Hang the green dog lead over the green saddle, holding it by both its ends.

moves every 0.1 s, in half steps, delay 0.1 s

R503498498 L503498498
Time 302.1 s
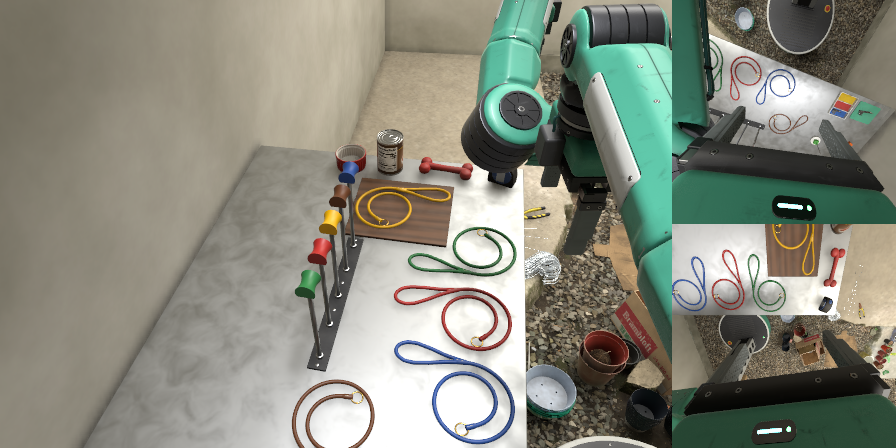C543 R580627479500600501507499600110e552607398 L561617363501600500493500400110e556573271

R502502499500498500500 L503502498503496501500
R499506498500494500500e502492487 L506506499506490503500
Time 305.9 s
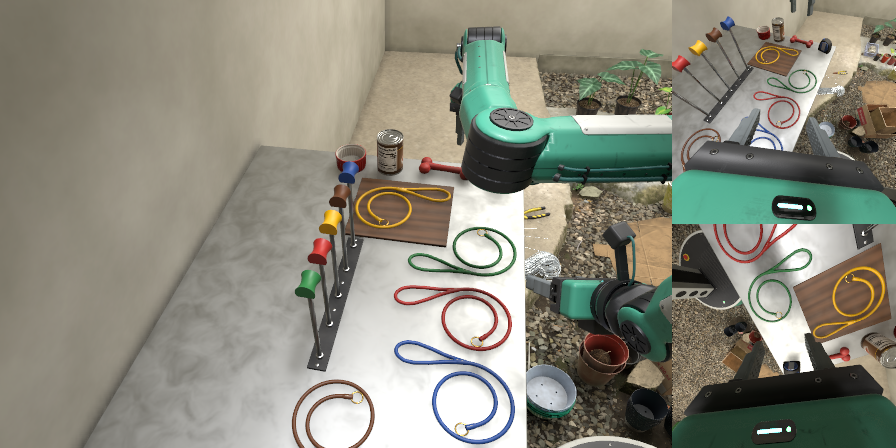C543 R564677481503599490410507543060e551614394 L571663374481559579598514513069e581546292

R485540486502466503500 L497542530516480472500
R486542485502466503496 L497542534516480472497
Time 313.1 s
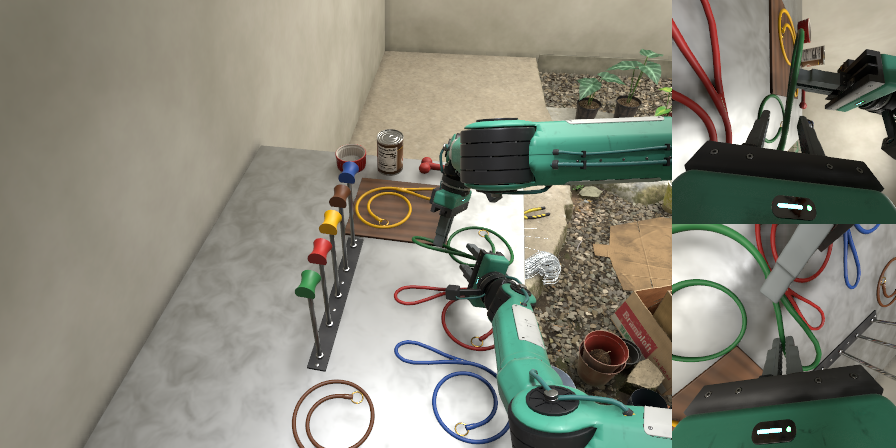C543 R544721452474589463448454428007e551618397 L558721445483534593526411537041e555658312

hold
L502498499500500500460
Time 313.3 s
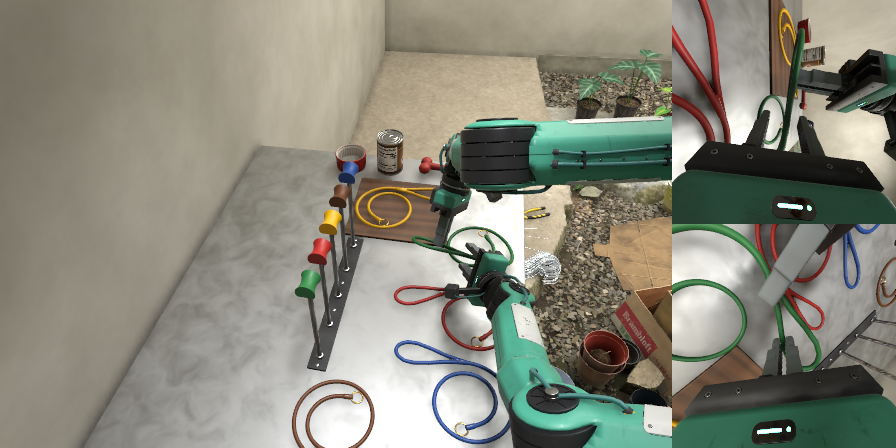C543 R544721452474589463448454428007e551618397 L558721445483534593526411537041e555658312

hold
hold
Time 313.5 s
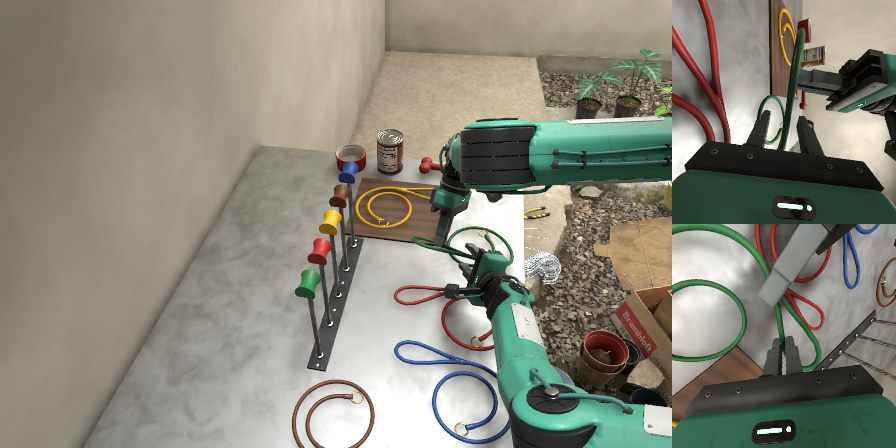C543 R544721452473589463448454428007e551618397 L558721445483534593526411537009e555658313

hold
hold
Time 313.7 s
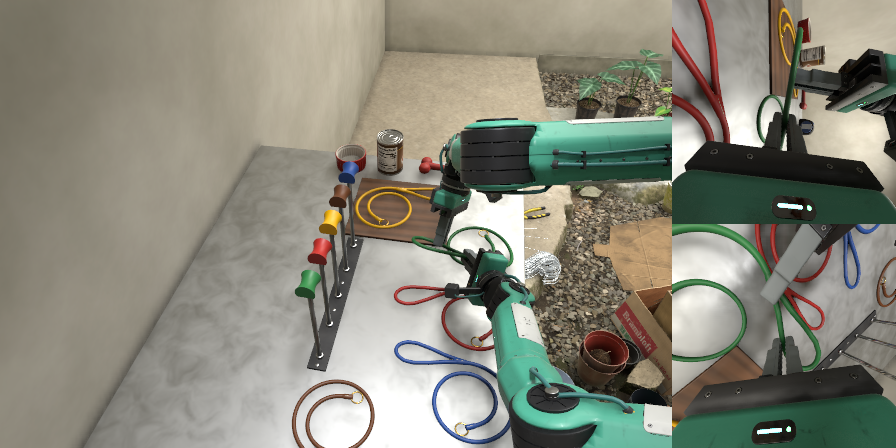C543 R544721452473589463448454428007e551618397 L558721445483534593526411537008e555658313

hold
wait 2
R502498499500500500515
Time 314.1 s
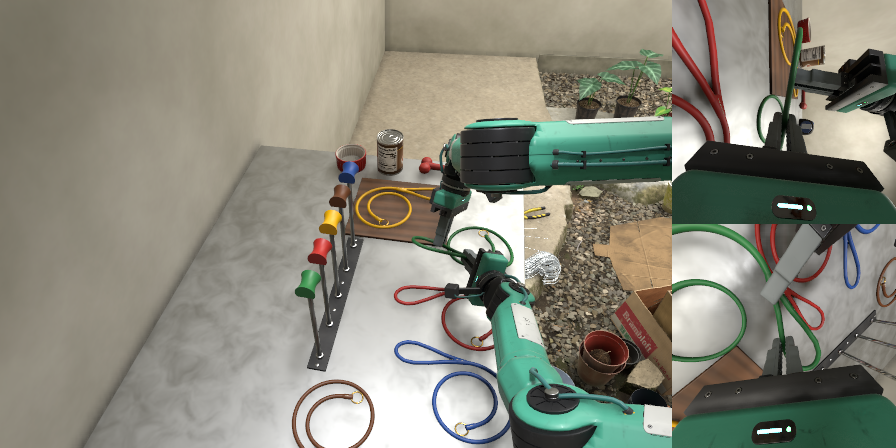C543 R544721452473589463448454428007e551618397 L558721445483534593526411537008e555658312

hold
hold
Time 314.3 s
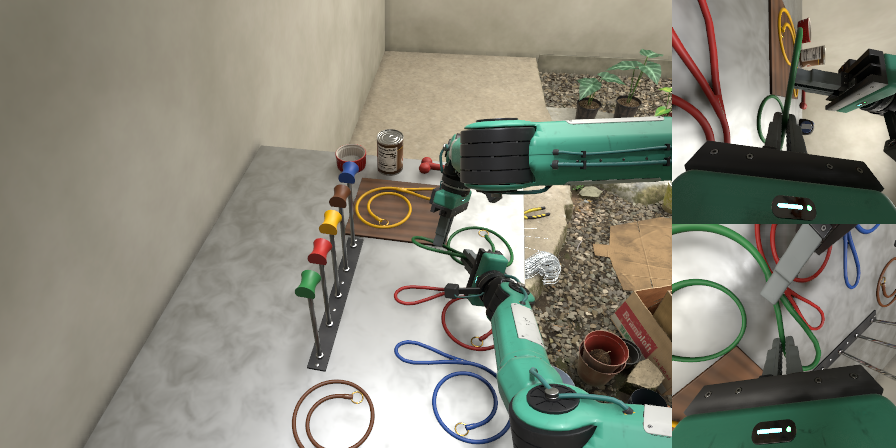C543 R544721452473589463448454428022e551618397 L558721445483534593526411537008e555658313

L503496498
R503494498
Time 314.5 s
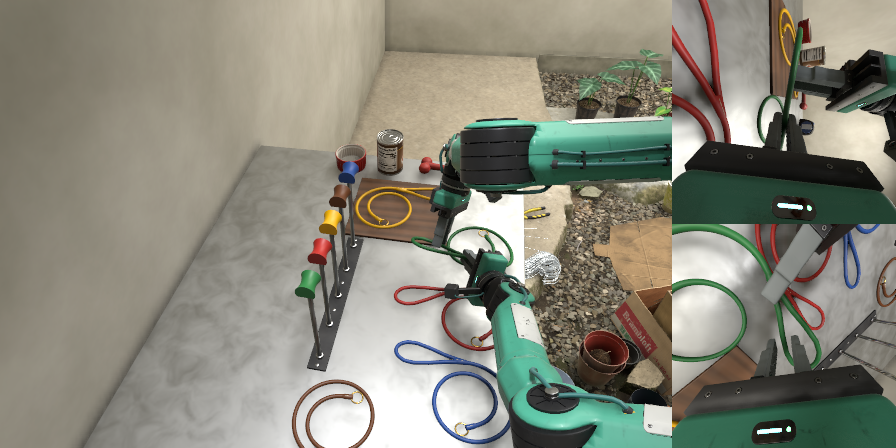C543 R544721453474589463448454428022e551618397 L558721445483534593526411537008e555658313

R506480503
R512466509502502499500
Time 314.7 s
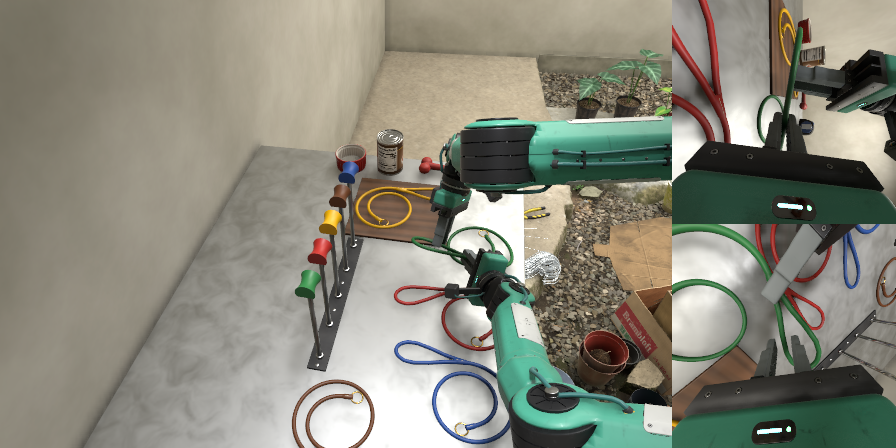C543 R544719453473589463448454428022e551617397 L558721445483534593526411537008e555658313

R528470521503508494500
R547484528505514488500
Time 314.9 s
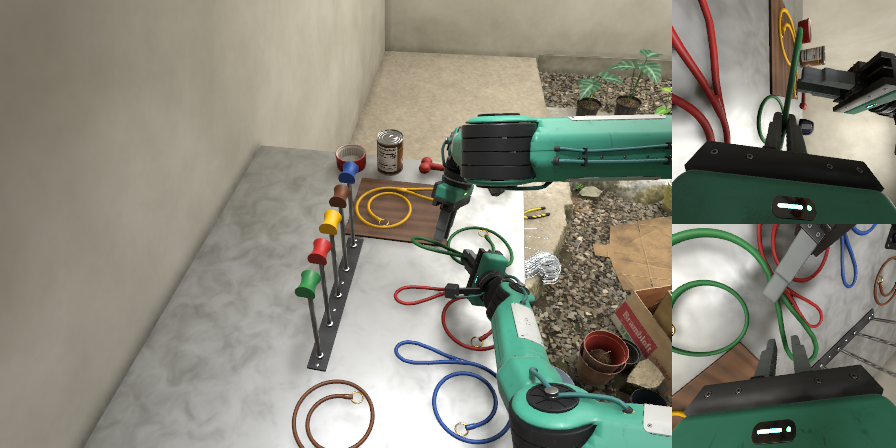C543 R547717455474590464445456429022e551615398 L558721445483534593526411537008e555658313

R556500532509520483500e500504512
R557510527511524480500
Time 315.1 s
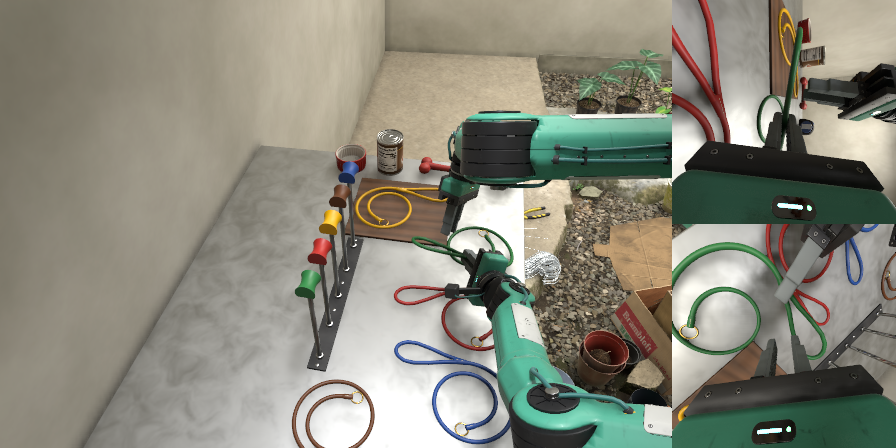C543 R554717459478593470436463433022e551615399 L558721445483534593526411537008e555658313

R554514522513526479500
R553514520514528480500
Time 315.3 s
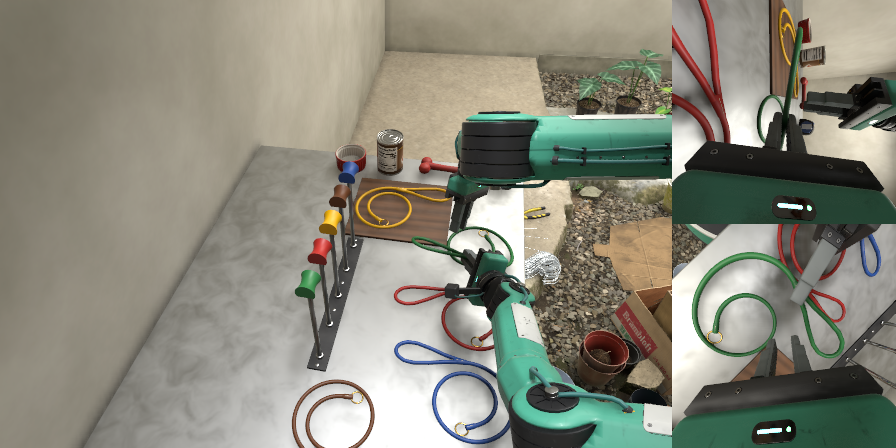C543 R558718461482595475429470437022e551616398 L558721445483534593526411537008e555658313

R552514518515528482500
R552514518515528482500
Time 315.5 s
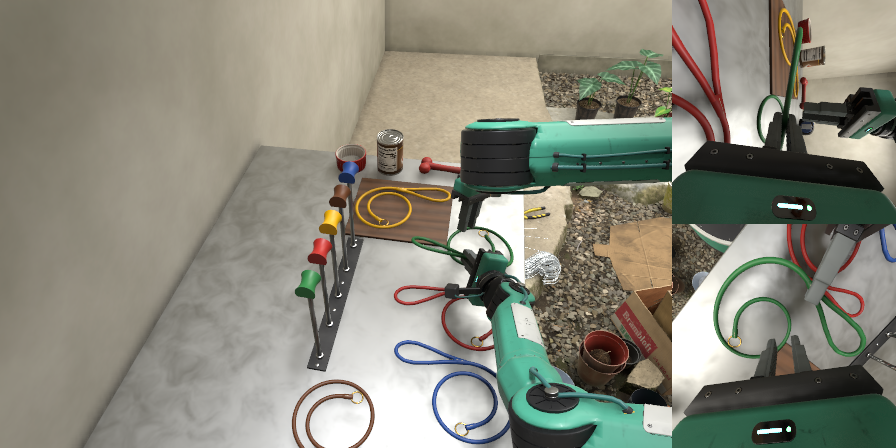C543 R564720463486597481421478443022e551619396 L558721445483534593526411537008e555658313

R552514518515528482500
R552514518516528484500
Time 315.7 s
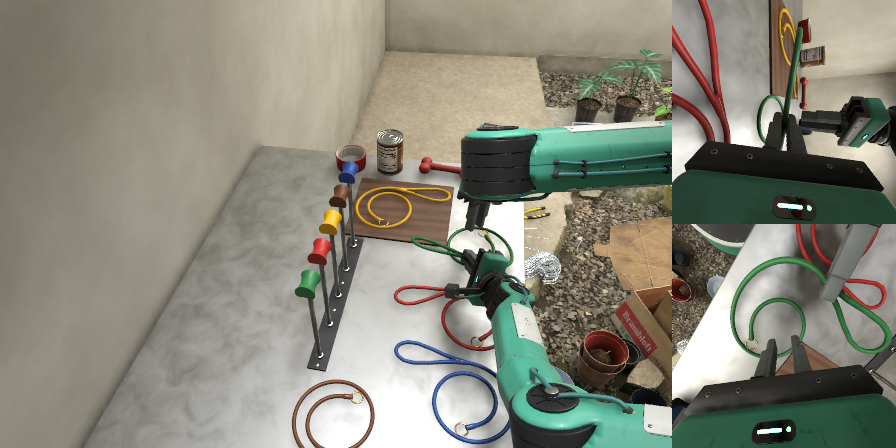C543 R570722466492599489412488453022e551621395 L558721445483534593526411537008e555658313

R547512517515526486500
R540510513514522487500
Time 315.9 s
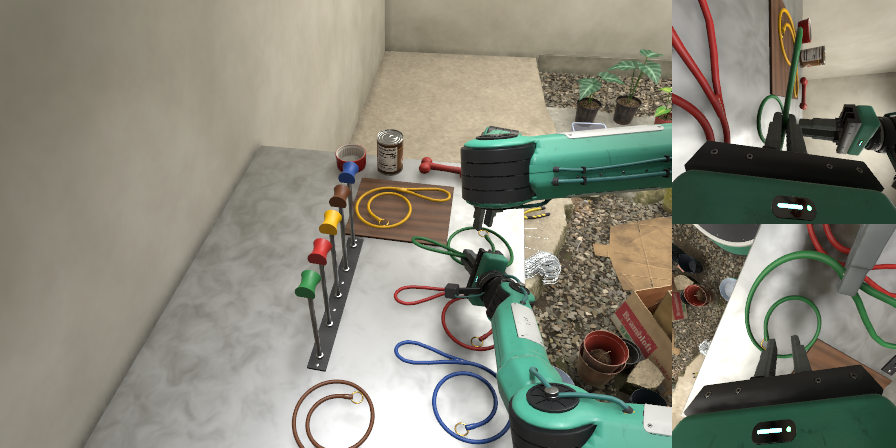C543 R575723468496600495408494461022e551623393 L558721445483534593526411537008e555658313

R531508510511516491500
R522504506508512493500
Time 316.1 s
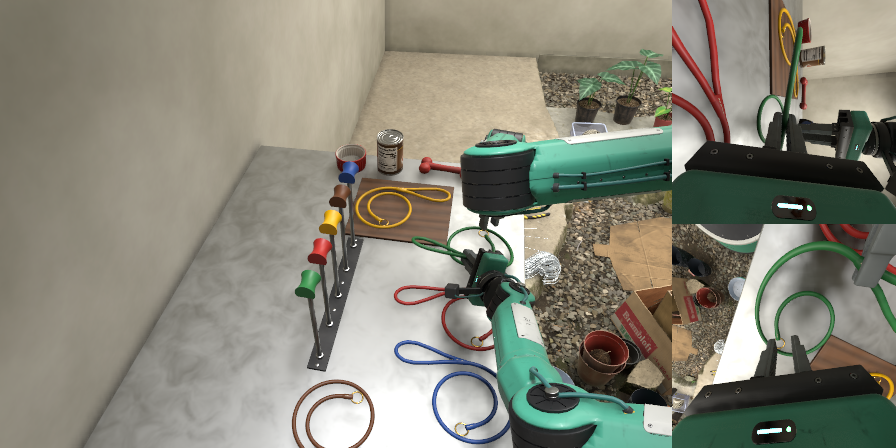C543 R577724469498600498406498465022e551625392 L558721445483534593526411537008e555658313

R513502502
hold
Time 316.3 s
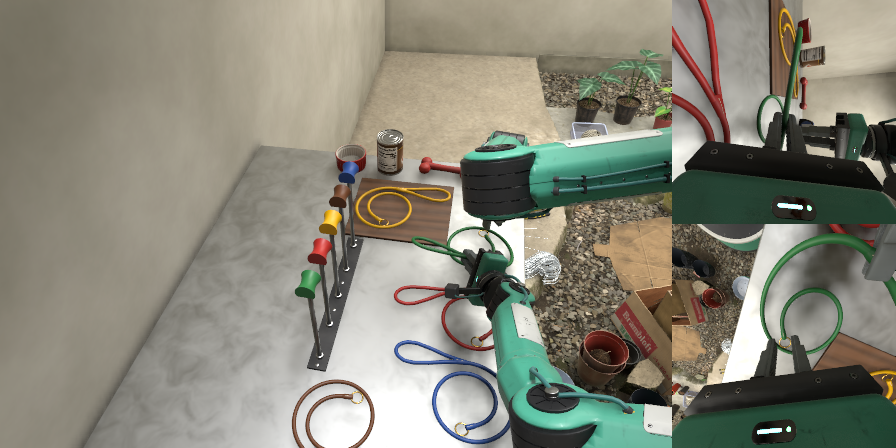C543 R579725469500600500405500468022e551626392 L558721445483534593526411537008e555658313

hold
hold
R504518500500504500500
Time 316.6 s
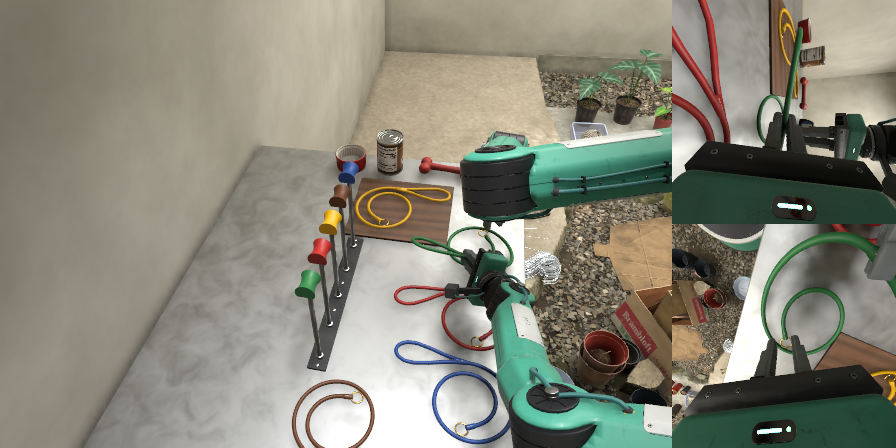C543 R579725469500600500405500468022e551626392 L558721445483534593526411537008e555658313

R505538501500508500500e499522514
R505548504500508500500e499528519
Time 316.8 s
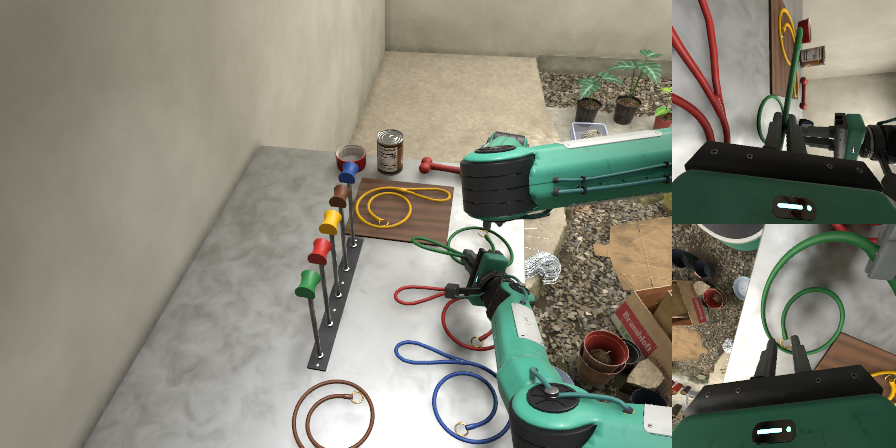C543 R579728470500600499405500469022e551629394 L558721445483534593526411537008e555658313

R501546502501504502500
R503540498
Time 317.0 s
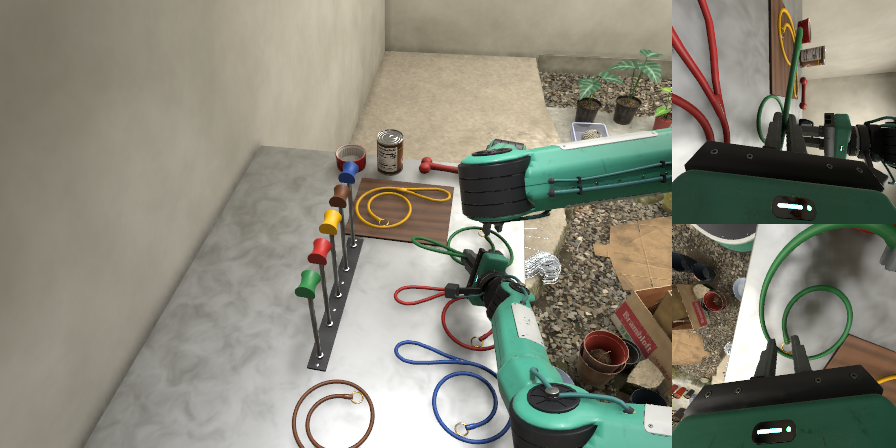C543 R579734470500600499404500472022e551632395 L558721445483534593526411537008e555658313

R502530496
R502516499
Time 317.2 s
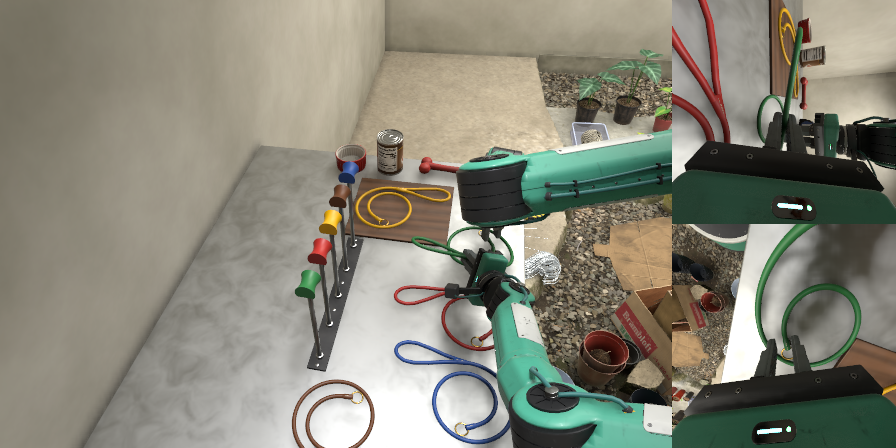C543 R579737470500600500404500472022e551635395 L558721445483534593526411537008e555658313

R502504499
hold
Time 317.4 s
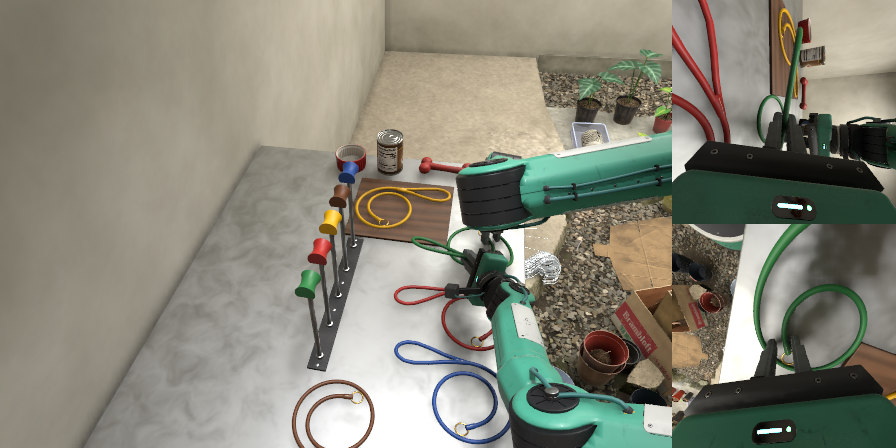C543 R579739470500600500404500472022e551635396 L558721445483534593526411537008e555658313

R502498496500500500479
hold
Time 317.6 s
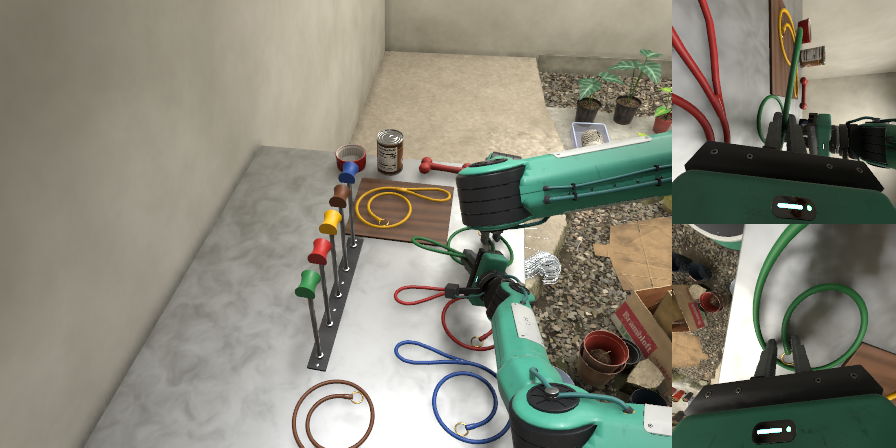C543 R579739470500600500404500472022e551635396 L558721445483534593526411537008e555658313

hold
hold
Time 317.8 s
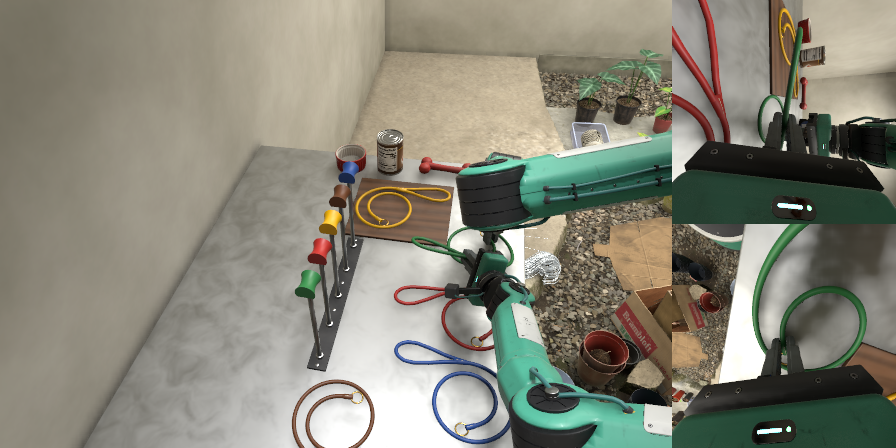C543 R579739470500600500404500472008e551635396 L558721445483534593526411537008e555658313

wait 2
R505478504500506500500 L494482490500498500500
R510456508502512499500 L483466480499494498500
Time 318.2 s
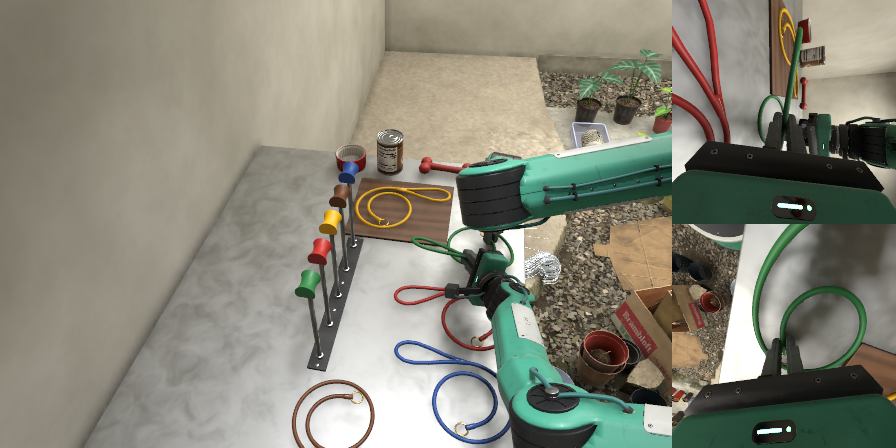C543 R579738470500600500404500473008e551634396 L558721445483534593526411537008e554656312

R513432514503520501500 L472446468496492498500
R514418515503526501500 L463430461496490498500
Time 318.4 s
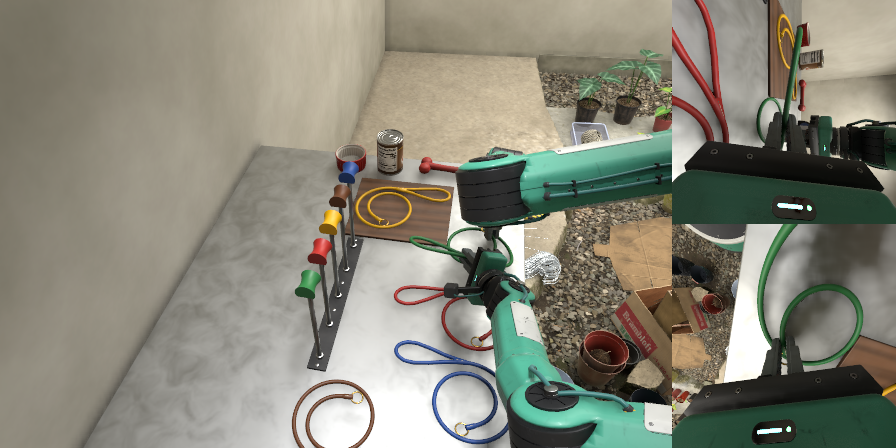C543 R580733471500600500403500478008e551630396 L556717442481535592524411539008e552650311

R516406519503528501500 L455418455495486496500
R516404516502528499500e500428507 L452414454495484496500e476394479
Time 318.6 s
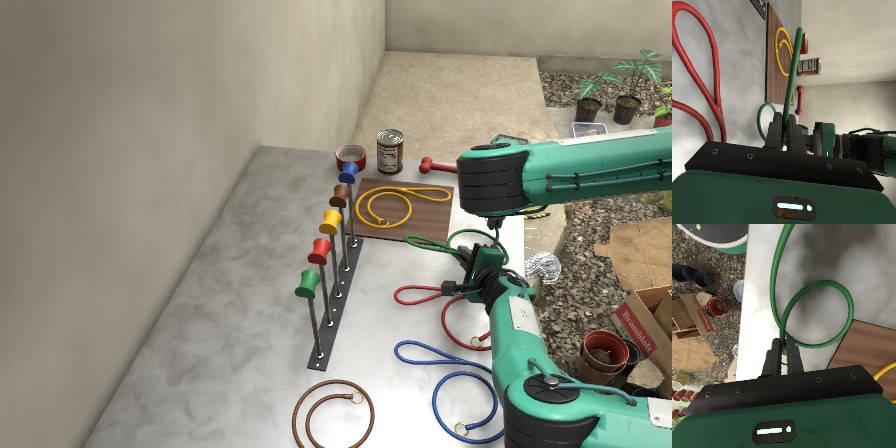C543 R582724473500600501401500488008e551623397 L551709438477537590522412541008e548639308

R513408514502528499500 L449414456496484498500e482396473
R510414508502528499500 L449414456496486498500
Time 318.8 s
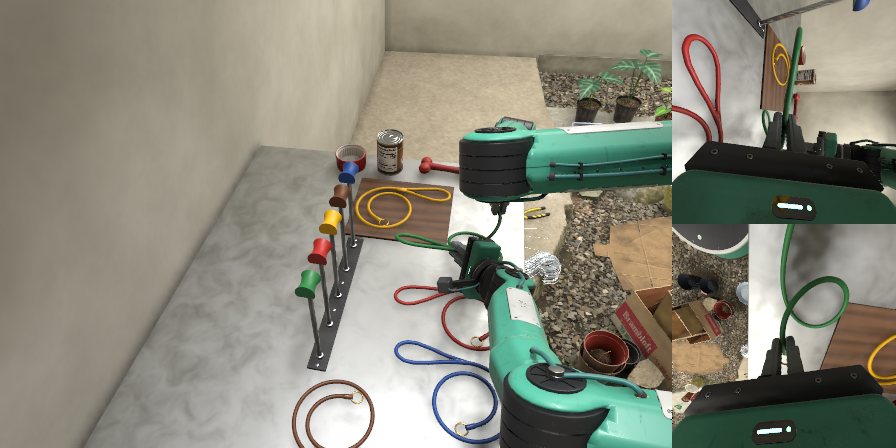C543 R583712476500600502400500501008e551615397 L544698432471539587517412545008e546628305

R505426501500524500500 L446412460499486498500
R501434495499520503500 L445410461499486498500e500408477
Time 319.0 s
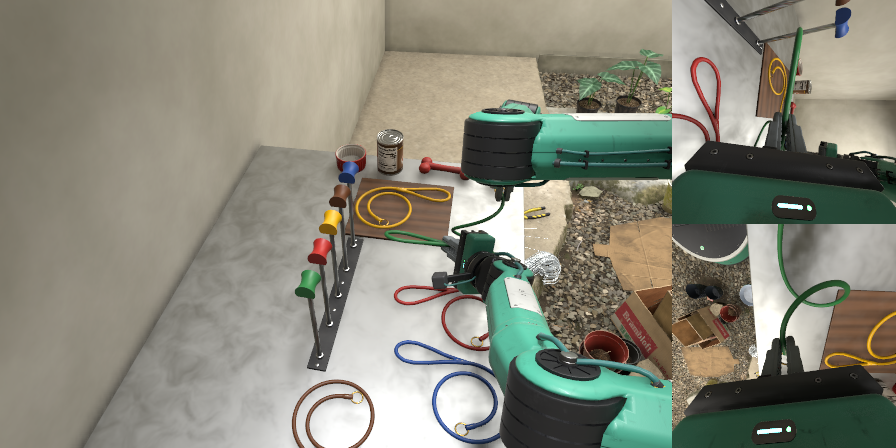C543 R584705476500600503400500508008e552610396 L540692429468540586515413546008e545618301

R499444491498518504500 L442412464500486500500
R497450488498516504500 L444410468501486502500
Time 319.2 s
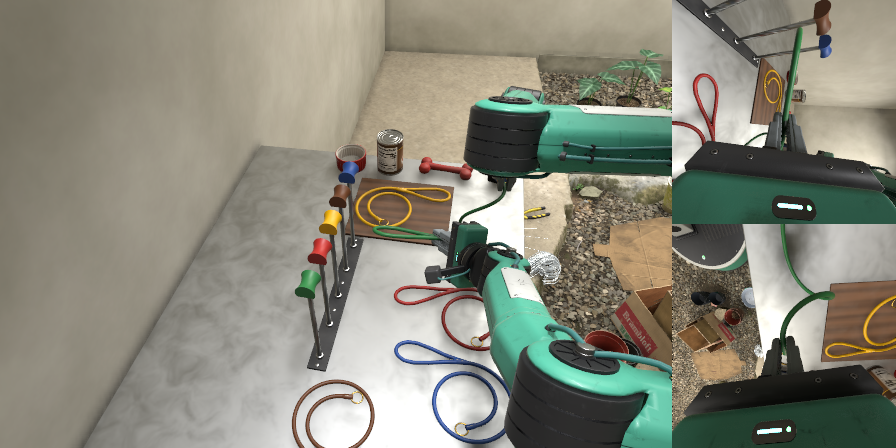C543 R583699476499600502401499515008e552605395 L534683425464540584512413547008e546608299

R494454482495514503500 L443410471501486502500
R492456479496512505500 L442410472501486502500
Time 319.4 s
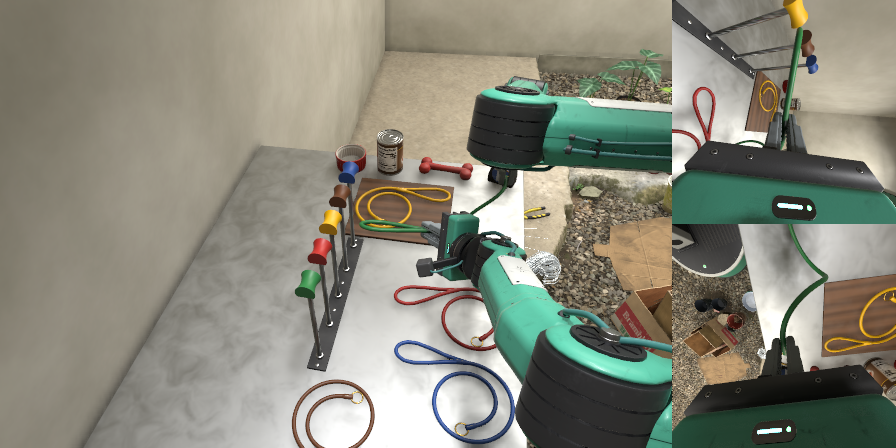C543 R583694474498600501402498521008e553602394 L528674422459540582510412547008e547600296

R494458478494512506500 L439410471501486502500
R494460478494512506500 L439412471502486503500e520434486
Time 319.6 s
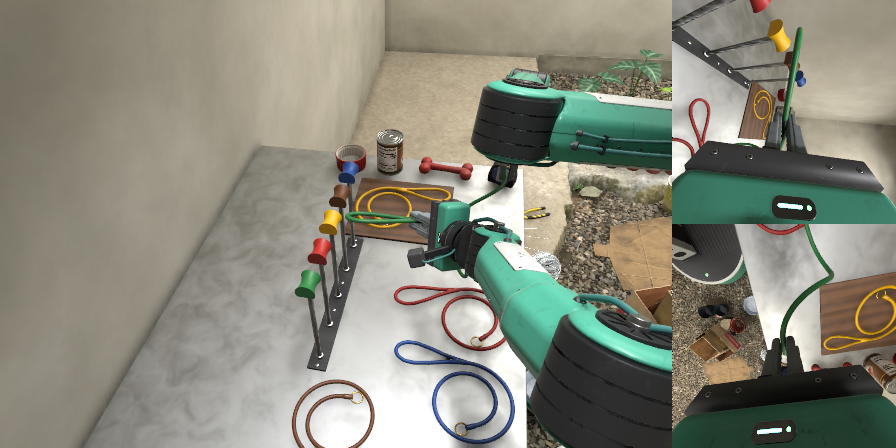C543 R582690472496600500403496525008e554598392 L521664419455540580508412548008e549592294

R493460476492512507500 L436414470502486503500e522436487
R494462474492512507500e513464483 L434418471502486503500e521444488
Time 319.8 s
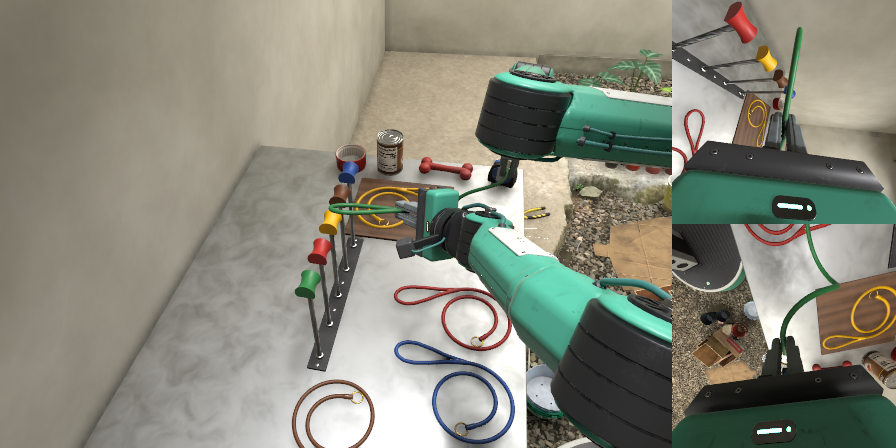C543 R581686470494600497405495530008e555595390 L514655416451538578507412547008e551585292

R492460470492514507500e515464482 L431416469504486502500e521452488
R491460468492514507500e516466479 L428420468505486504500e520458491
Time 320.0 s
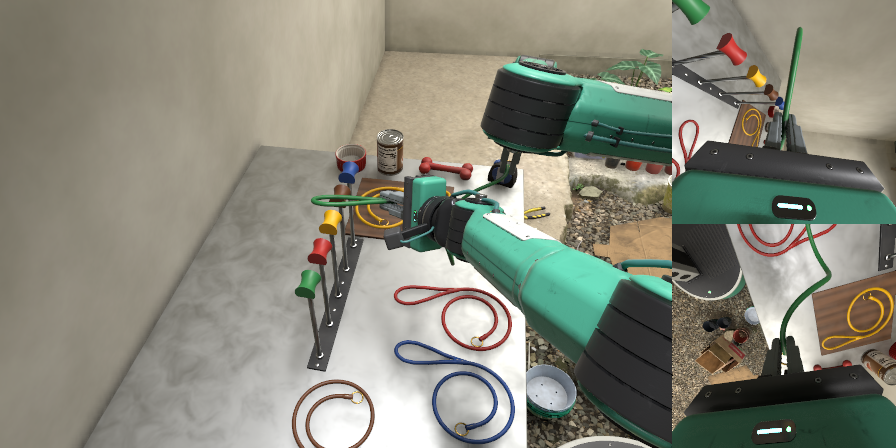C543 R580682467491599495406493535008e557590388 L506647413446537576505412547008e554579291

R491460466490514506500 L424428466505484504500e515470494
R489460462488516507500 L419436464505484504500e511478496
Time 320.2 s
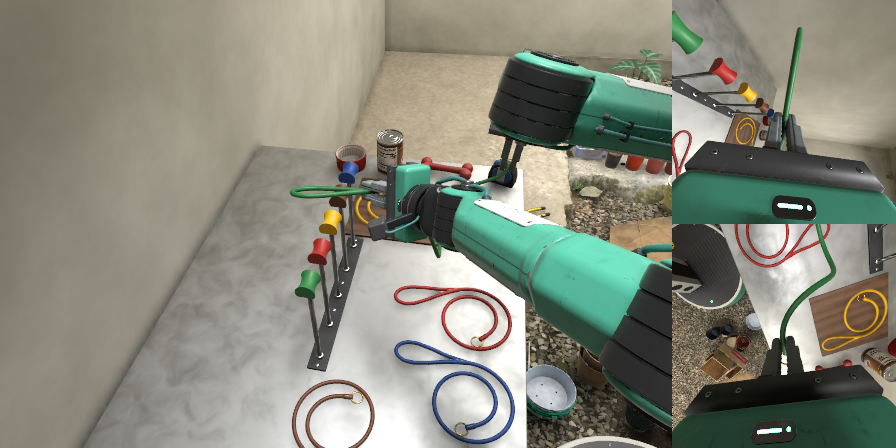C543 R579678464488599492409492540008e559587386 L499639410442535574504411546008e556575290

R489458458486520508500 L412452461505482504500
R492460451483520507500 L407472460506482503500
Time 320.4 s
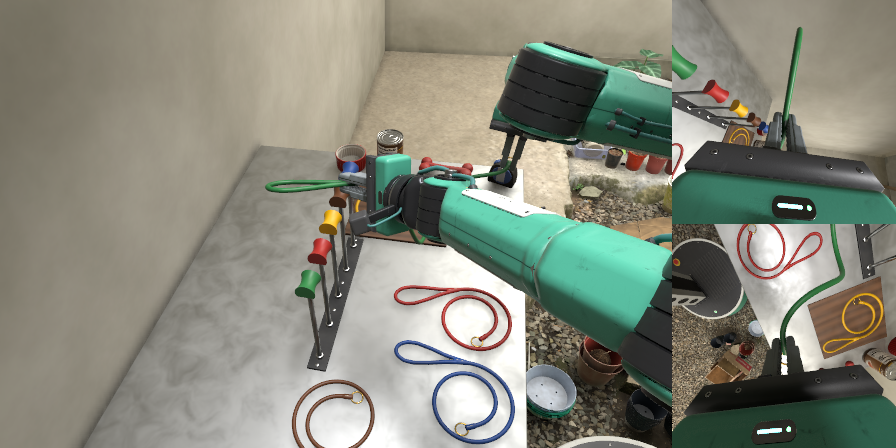C543 R577674460485598489412492546008e561583383 L489633406437533570502410544008e557573289

R493460444479522508500 L403492457506482503500
R491464438475522508500 L401506454506482503500
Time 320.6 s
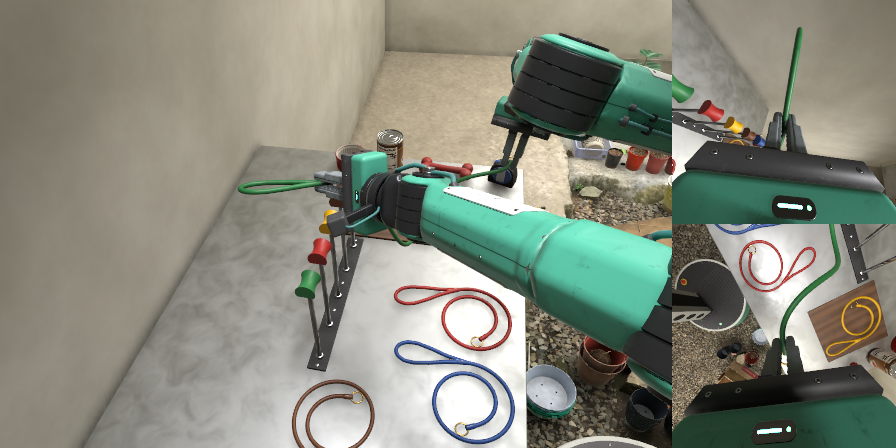C543 R576670455481597484416492553008e563580381 L479630403433531567500409542008e555576289

R491466433469522507500 L405514456506482503500
R494470434469520507500e530450496 L409516459506484503500
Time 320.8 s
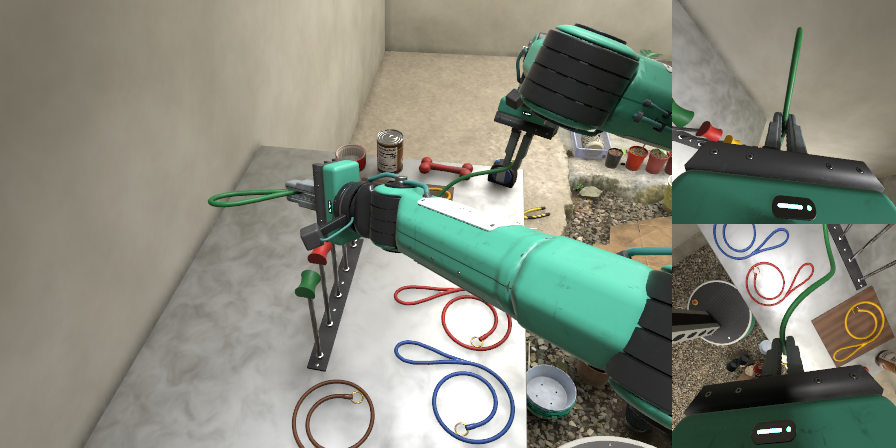C543 R574665446476593474422497563008e565576379 L465632397427529562498408540008e552581289

R494472434468518505500e543426507 L415520462505484501500
R496472433468518505500e555416514 L415520462505484501500
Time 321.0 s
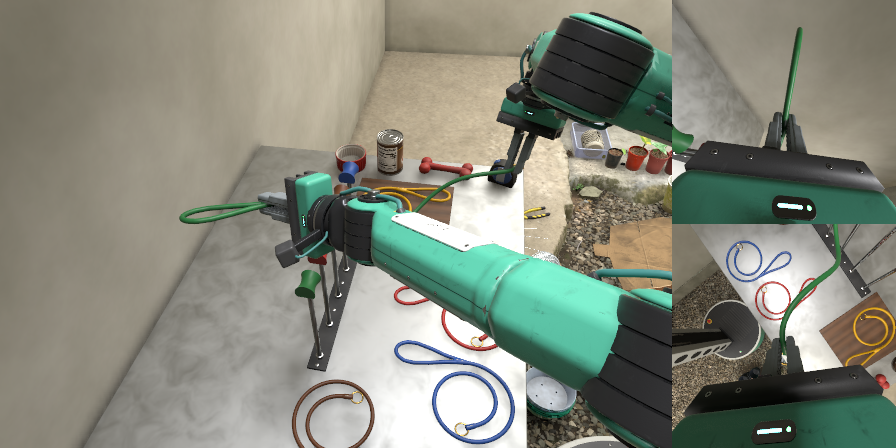C543 R573663439472589465427503568008e570569379 L455635393424527559496407538008e550587290

R496472433467518503500e558418519 L419520464506486503500
R496474433467518503500e549438516 L421522465506488503500
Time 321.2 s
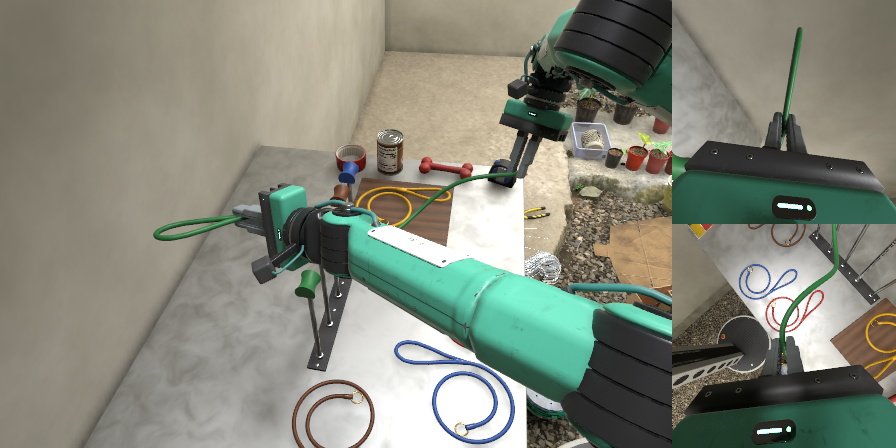C543 R573661434469586459430508571008e577560381 L449636390421526556495407536008e548592291

R495476436469514499500e529466506 L427522466506488503500
R496480442472512500500 L434520471506488503500
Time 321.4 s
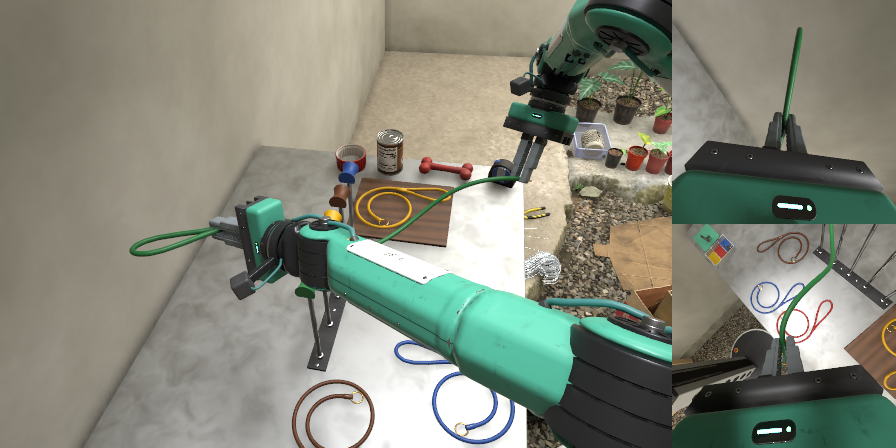C543 R572658427465580452435516574008e580555382 L440639387419524553494406534008e547599293

R495484456478508501500 L452514477504490502500
R500490472485506502500 L473508486
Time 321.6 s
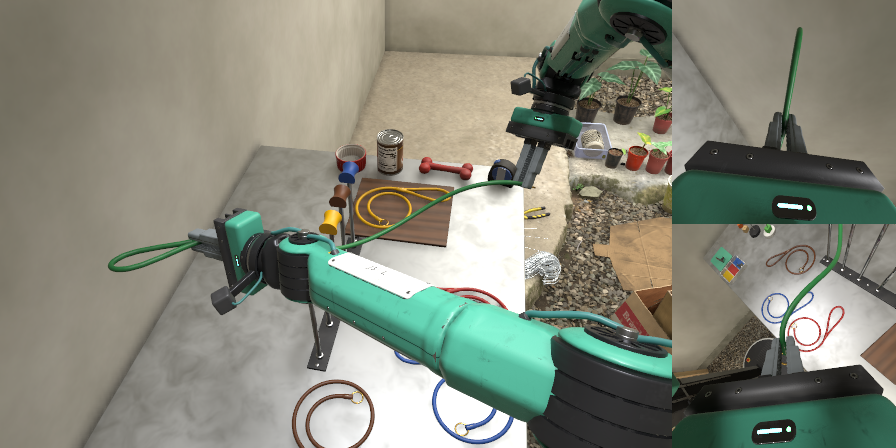C543 R571656421463574445438525575008e581554382 L432642384416522550494405531008e546604296

R504494486493502500500 L490500492501498502500
L501498497
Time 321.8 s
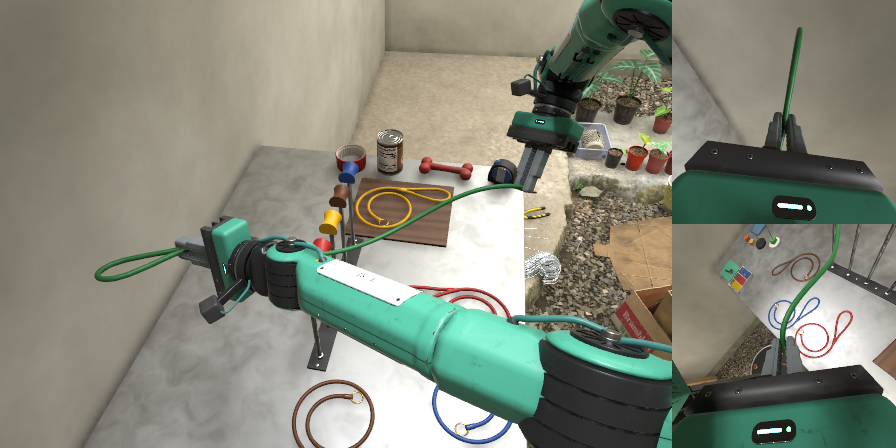C543 R571656419462573443439527575008e582554382 L430642383416522549494405531008e546605297

hold
hold
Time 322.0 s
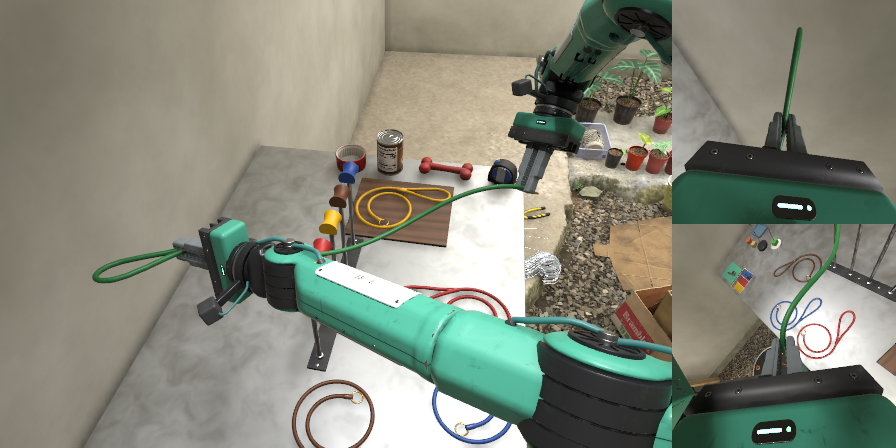C543 R571655419462573443439527574008e582554382 L430642383415521549494405531008e546606297

hold
hold
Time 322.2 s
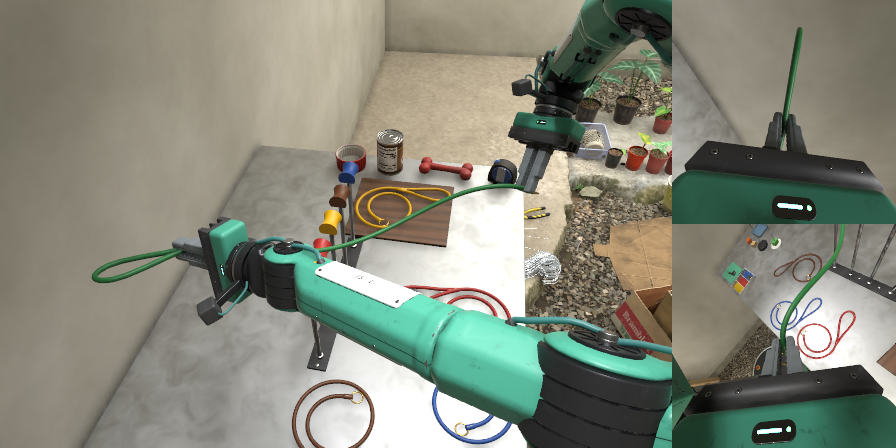C543 R571655419462573443439527574008e582554382 L430642383415521549494405531008e546606297

L505498497
hold
